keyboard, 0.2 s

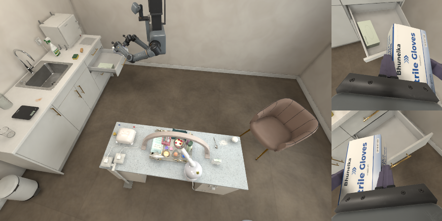R -633 1238 2051, -62 75 23, 47 12 87, 0. L -712 1239 1934, -44 75 50, 64 -12 76, 0. Base. Camera 2246, 0 82 58, 100 0 0

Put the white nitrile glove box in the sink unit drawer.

B 44 -37 -0.2
